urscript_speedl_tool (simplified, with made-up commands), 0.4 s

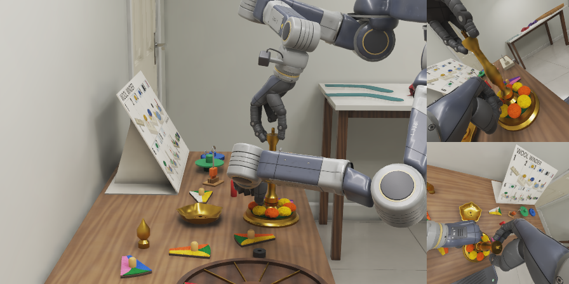R 134 348 1416, 18 97 -17, -70 25 67, 30, tips 14 24 124, 23 69 125, 6 69 125, -10 43 56, -22 42 51. L 107 505 1396, 14 92 37, 0 37 -93, 0, tips 21 -44 80, 17 -51 125, 6 -44 74, -10 -40 66, -22 -39 60. Base. Camera 1330, 0 25 97, 100 0 0

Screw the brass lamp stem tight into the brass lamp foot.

right: speedl(in_tool([0.001, -0.001, 0.002, -0.02, -0.53, -2.10]), a=5)
right: rq_move(162)
right: set_thumb([0.003, -0.001, 0.000])
right: set_index([0.000, 0.000, 0.000])
right: set_middle([0.003, 0.001, 0.000])
right: set_ring([0.000, -0.004, 0.016])
right: set_little([0.001, -0.004, 0.014])
left: speedl(in_tool([0.000, 0.000, 0.000, 0.00, 0.00, 0.00]), a=5)
left: rq_move(255)
left: set_thumb([0.000, 0.000, 0.000])
left: set_index([0.000, 0.000, 0.000])
left: set_middle([0.000, 0.000, 0.000])
left: set_ring([0.000, 0.000, 0.000])
left: set_little([0.000, 0.000, 0.000])
set_base([0.000, 0.000, 0.000])
